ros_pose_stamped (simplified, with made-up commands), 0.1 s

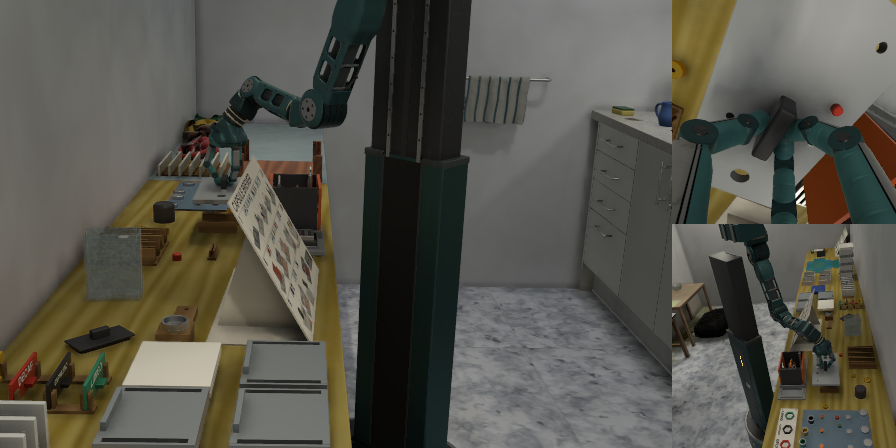R 79 -451 135, 1 0 -100, -70 72 0, 7, tips 0 -23 152, 6 3 150, -5 3 151. Base. Camera 1470 1143 620, -72 -63 -27, -66 75 3
pose: {position: {x: 0.0788, y: -0.4514, z: 0.1347}, orientation: {x: -0.376, y: 0.927, z: 0.000, w: 0.005}}
gripper: {position: 0.0075}
thumb: {thumb_x: 0.0000, thumb_y: -0.0232, thumb_z: 0.1523}
index: {index_x: 0.0057, index_y: 0.0033, index_z: 0.1496}
middle: {middle_x: -0.0054, middle_y: 0.0031, middle_z: 0.1512}
base: {forward: 0.0000, left: 0.0000, turn_left: 0.000}

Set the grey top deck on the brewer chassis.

pose: {position: {x: 0.0720, y: -0.4237, z: 0.1796}, orientation: {x: -0.376, y: 0.927, z: 0.004, w: 0.009}}
gripper: {position: 0.0189}
thumb: {thumb_x: 0.0000, thumb_y: 0.0040, thumb_z: 0.1378}
index: {index_x: -0.0190, index_y: -0.0112, index_z: 0.1283}
middle: {middle_x: 0.0225, middle_y: -0.0138, middle_z: 0.1262}
base: {forward: -0.0002, left: 0.0000, turn_left: 0.000}
